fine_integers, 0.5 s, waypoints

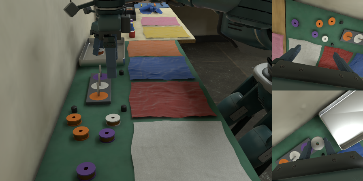R 586 -137 95, 24 -9 -97, -37 -93 0, 40. L 510 297 204, 0 0 -100, 0 -100 0, 110. Base. Camera 476 939 449, -3 -89 -45, -100 4 -1
58623,-13684,9468,30160,-5757,4017,4001,51015,29708,20379,-31413,-20,-6,11000,0,0,0

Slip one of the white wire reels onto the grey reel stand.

57473,2040,9045,31175,138,4166,3017,51024,29727,20362,-31416,-20,-4,11000,-20,8,0
